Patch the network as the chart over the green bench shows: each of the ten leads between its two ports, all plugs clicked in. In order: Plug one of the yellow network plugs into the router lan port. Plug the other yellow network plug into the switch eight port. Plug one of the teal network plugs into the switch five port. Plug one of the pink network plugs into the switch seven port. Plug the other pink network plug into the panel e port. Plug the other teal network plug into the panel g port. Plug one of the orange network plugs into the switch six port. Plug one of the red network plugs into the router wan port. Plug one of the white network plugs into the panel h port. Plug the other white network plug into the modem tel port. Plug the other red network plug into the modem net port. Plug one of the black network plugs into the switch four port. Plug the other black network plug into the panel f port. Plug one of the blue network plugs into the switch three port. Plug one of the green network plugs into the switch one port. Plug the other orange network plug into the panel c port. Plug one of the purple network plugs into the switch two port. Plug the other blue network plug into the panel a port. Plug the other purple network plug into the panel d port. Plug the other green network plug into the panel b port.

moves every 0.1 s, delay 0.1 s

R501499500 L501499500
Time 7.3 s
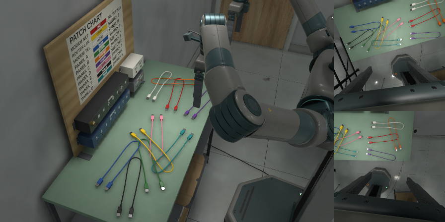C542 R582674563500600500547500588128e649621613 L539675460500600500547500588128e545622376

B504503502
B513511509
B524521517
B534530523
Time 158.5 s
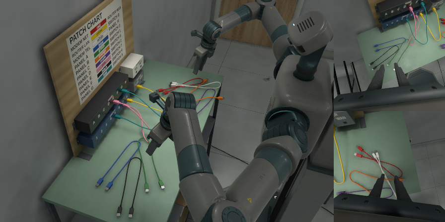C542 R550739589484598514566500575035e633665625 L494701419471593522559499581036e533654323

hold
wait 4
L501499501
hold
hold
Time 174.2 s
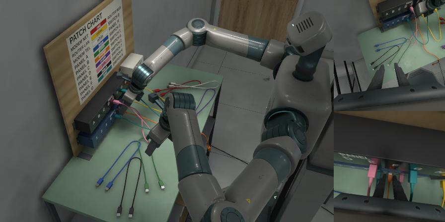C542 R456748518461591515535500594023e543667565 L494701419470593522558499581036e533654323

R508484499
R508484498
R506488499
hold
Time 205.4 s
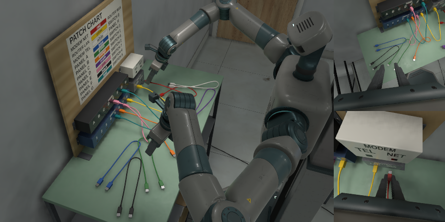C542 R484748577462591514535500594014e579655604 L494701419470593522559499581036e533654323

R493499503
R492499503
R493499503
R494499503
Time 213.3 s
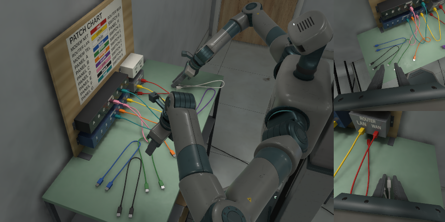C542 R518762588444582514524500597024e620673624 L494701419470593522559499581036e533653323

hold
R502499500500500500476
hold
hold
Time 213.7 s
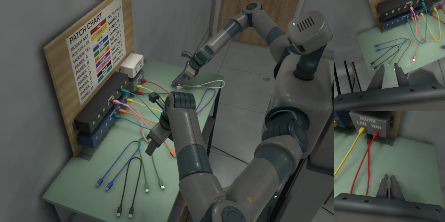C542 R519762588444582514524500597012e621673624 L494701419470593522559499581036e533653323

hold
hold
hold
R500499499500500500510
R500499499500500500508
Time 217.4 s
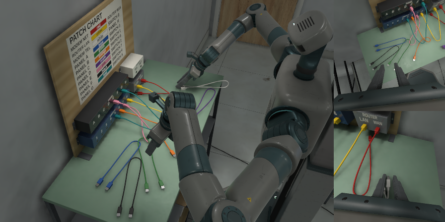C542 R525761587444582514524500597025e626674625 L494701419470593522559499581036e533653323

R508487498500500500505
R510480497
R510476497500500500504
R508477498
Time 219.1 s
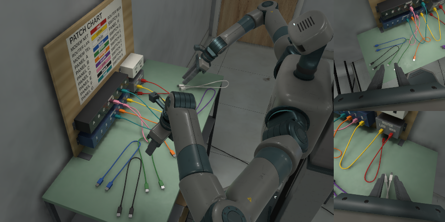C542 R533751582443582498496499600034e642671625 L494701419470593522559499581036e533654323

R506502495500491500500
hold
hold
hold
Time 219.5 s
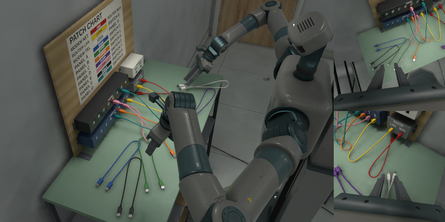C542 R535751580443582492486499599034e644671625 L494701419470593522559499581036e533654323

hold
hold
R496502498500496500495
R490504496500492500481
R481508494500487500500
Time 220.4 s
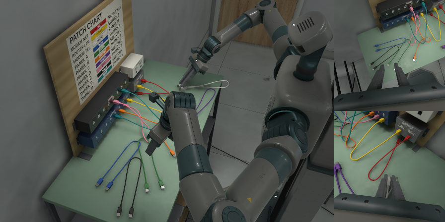C542 R527756578446582482468500595015e633669625 L494701419470593522558500581036e533654323

R488516495500498501504
R493511496
hold
hold
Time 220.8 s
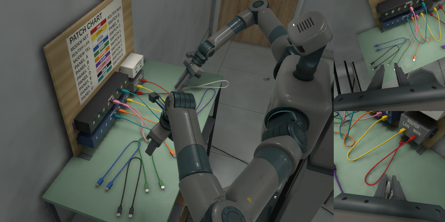C542 R522761576446582480466500594019e628671625 L494701419470593522559500581036e533654323

R501500500500500500505
R502499501
R504499501
R508499503
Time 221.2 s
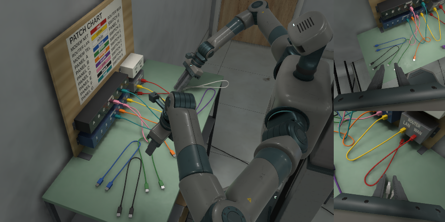C542 R522762576446582480465500594024e628671625 L494701419470593522559499581036e533654323

R513499504
R516499506
R518499506e519501502
R519500506e517499501
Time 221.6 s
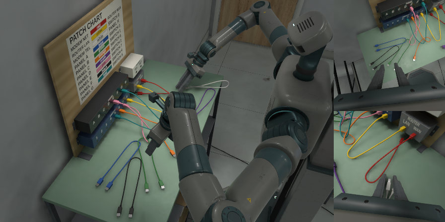C542 R526761578446582480465500594024e633671625 L494701419470593522559499581036e533654323

R518500506
R515499505
R513500504
hold
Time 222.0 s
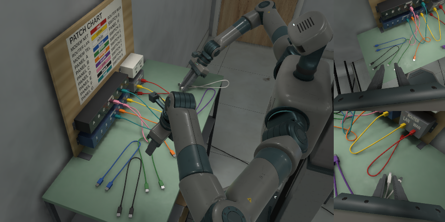C542 R531762579446582480466500594024e639671625 L494701419470593522559499581036e533654323

hold
hold
hold
R502499501500500500476
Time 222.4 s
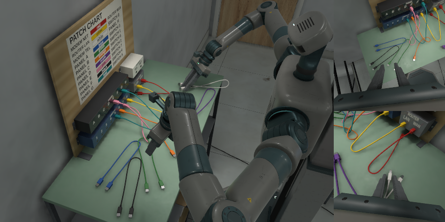C542 R533762580446582480465500594024e640672625 L494701419470593522558499581036e533654323

hold
R501499500
hold
hold
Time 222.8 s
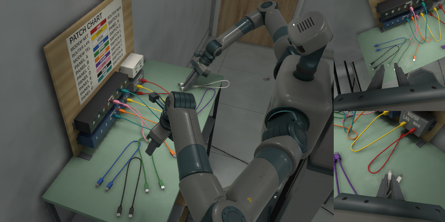C542 R533762580446582480465500594012e640672625 L494701419470593522559500581036e533654323

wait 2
R502497500
R503494501e507503501
R502488503500502500500e507505500
R497484504500504500500
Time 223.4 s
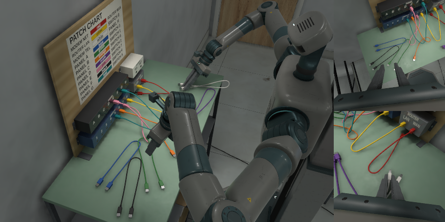C542 R533761580446582480466500594012e642672625 L494701419470593522559499581036e533654323

R487481505500507500500
R476479505500509500500
R467478505500511500500
R463477505501512500500
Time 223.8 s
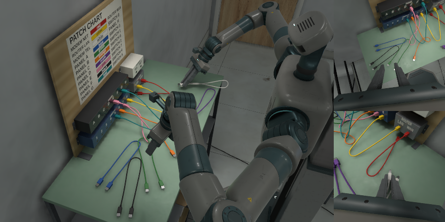C542 R529755582445582484473500596012e638671625 L494701419470593522558500581036e533654323

R464472505501512500500
R467466504501512500500
R471459504501512499500e470477494
R474456502500511498500
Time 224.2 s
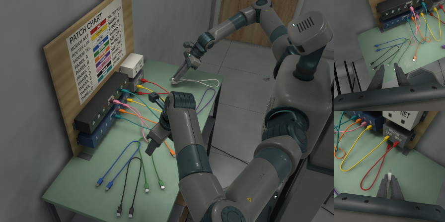C542 R517746584444582492486500599012e628667624 L494701419470593522559500581036e533654323

R476452500500509498500
R480451497500506497500
R485449492501503497500
R490449488501500497500
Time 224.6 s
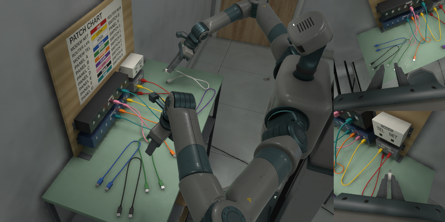C542 R509731584446584497496500600012e621658622 L494701419470593522558500581036e533654323

R493449485501498497500e485473491
R495452485500497497500e486473490
R496461487500498497500
R498472490500498498500
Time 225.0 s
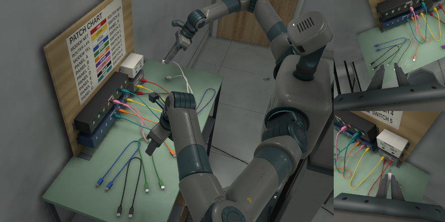C542 R506715580448586497494500600012e617650619 L494701419470593522558500581036e533654323

R499483494
hold
hold
hold
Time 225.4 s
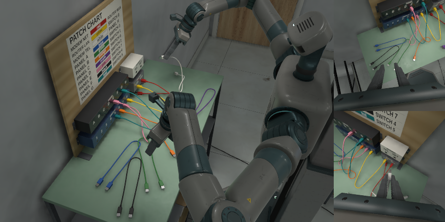C542 R506710578450586496493500600012e616648619 L494701419470593522559499581036e533654323

R501499500
hold
hold
hold
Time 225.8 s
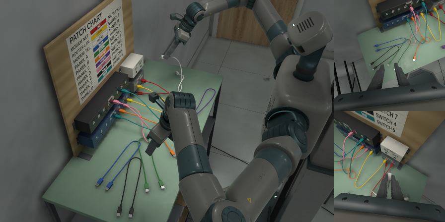C542 R506710578450586496492500600012e616648619 L494701419470593522559499581036e533654323

R504495500
R506490500499500500500
R509483498497501499500
R509480494492502499500
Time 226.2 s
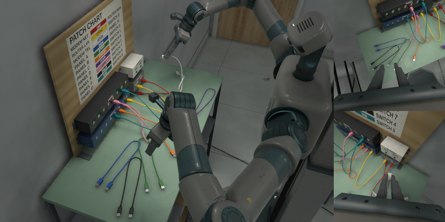C542 R507708578450586496493500600012e617647619 L494701419470593522559499581036e533654323

R503486484483505499500
R494494474472508500500
R485504464463511501500e498524506
R479509459456512502500e498531507
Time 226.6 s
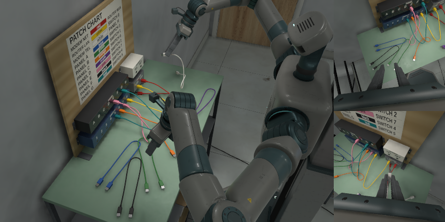C542 R507705572450584482499520598012e618651620 L494701419470593522559499581036e533654323

R477511455453513504500e497538507
R476512455452514506500e498544507
R476512454452515507500e499551507
R477512456453515509500e497556505
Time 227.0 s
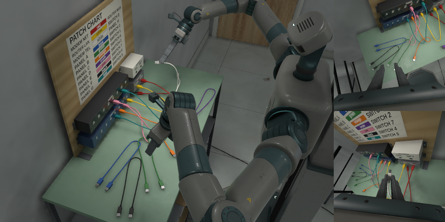C542 R499709558441565451509565575012e617663622 L494701419470593522559499581036e533654323

R479510462459513509500e494553501
R483508469466511508500
R486507474472510507500
R487507475474509507500
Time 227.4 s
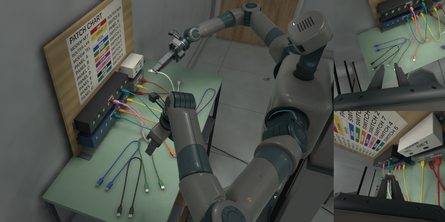C542 R491712546429534438510592539012e616679623 L494701419470593522558499581036e533654323

R486508474476508507500
R484509473477508508500
R482510473479508507500
R477513478484507506500
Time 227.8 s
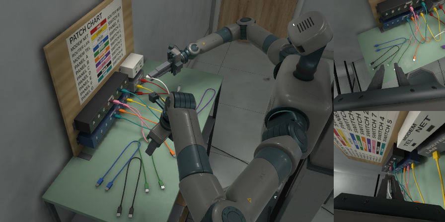C542 R486715537422512439505599513012e612701619 L494701419470593522559499581036e533654323

R472515484489504504500
R468516495e481556471
R468517503497501501500
R472518508
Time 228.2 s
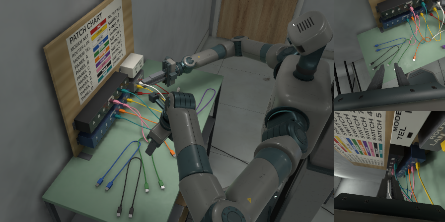C542 R477720533419501441500600501012e607720610 L494701419470593522559499581036e533654323

R478516508
R486512506
R492507504
R496504502
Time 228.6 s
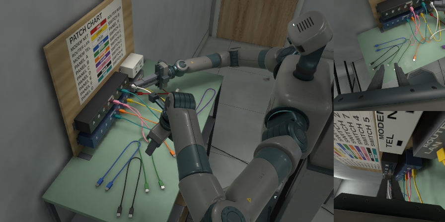C542 R470725535419500442500600500012e604728605 L494701419470593522559499581036e533654323

hold
hold
hold
hold
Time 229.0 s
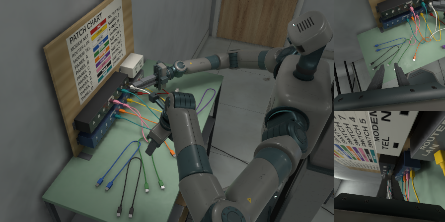C542 R469726536419500442500600500012e603729604 L494701419470593522559499581036e533654323

hold
hold
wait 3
R499498500
R496498501500501500500
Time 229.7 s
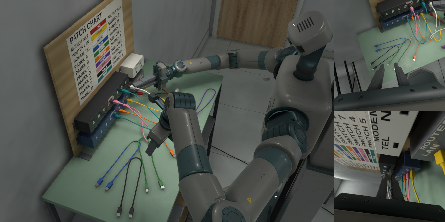C542 R469726536419500442500600500012e603729604 L494701419470593522559499581036e533654323

R493498502
R492498503
R493499503
R494499503
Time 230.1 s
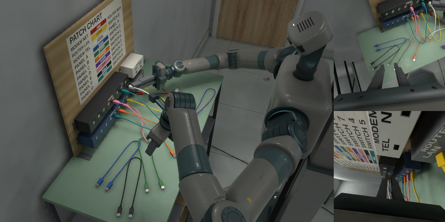C542 R466726536418500442500600500012e601729604 L494701419470593522559499581036e533654323

hold
hold
hold
hold
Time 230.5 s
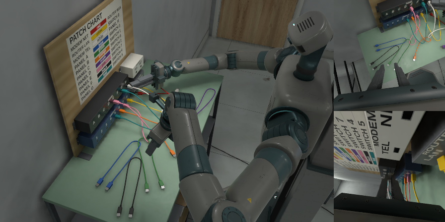C542 R465726536419500442500600500012e601729603 L494701419470593522559499581036e533654323

hold
R497499502
R495499503
R493499504
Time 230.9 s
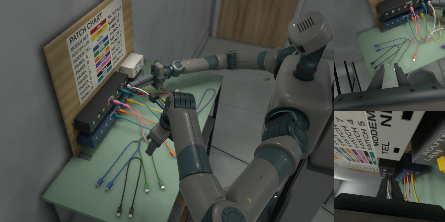C542 R465726537419500442500600500012e600729603 L494701419470593522559499581036e533654323

R491499504
R491499504
R490499504
hold
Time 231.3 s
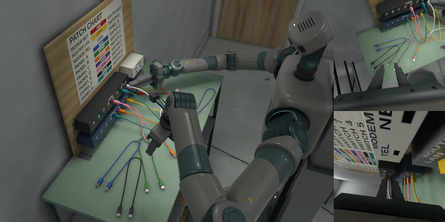C542 R464726537419501441501600500012e599730601 L494701419470593522559500581036e533654323

hold
R495499503
hold
hold
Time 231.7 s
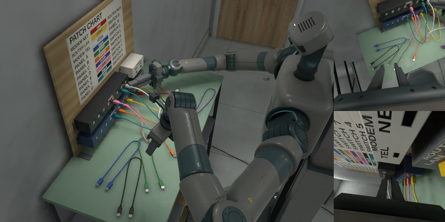C542 R463726537419501441501600500012e599730601 L494701419470593522559499581036e533654323

hold
R497499502
R500499501
R501499501
R501499500500501500510
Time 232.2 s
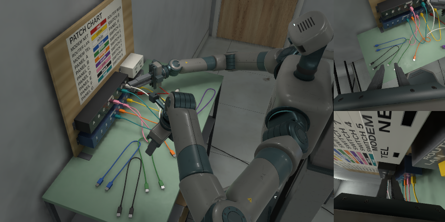C542 R463726537419500442500600500012e599730602 L494701419470593522558499581036e533654323

R501499500500501500509
hold
hold
hold
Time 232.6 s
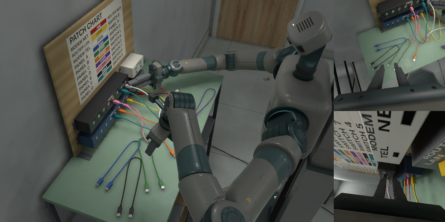C542 R463725537418500442500600500021e599730602 L494701419470593522558499581036e533654323

R504499502
R506499504
R512499508
R517499512
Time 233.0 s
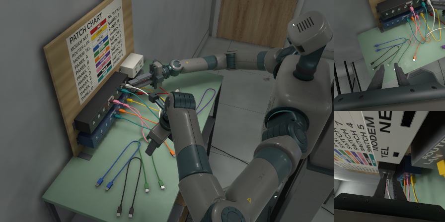C542 R464726538418501442501600500021e601729603 L494701419470593522559499581036e533654323

R523498516501500500500
R526497518503499500500
R525495516509499497500
R521492513515498495500
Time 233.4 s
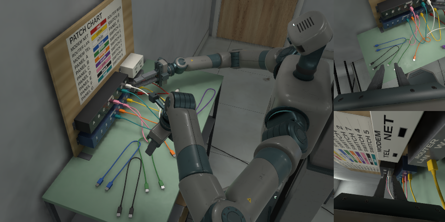C542 R472725543419503442502600503021e608727607 L494701419470593522559499581036e533654323

R515489508520498493500e498424533
R511490505522497491500e491422526
R508489503523497491500e487431517
R506489502525497490500e485445509
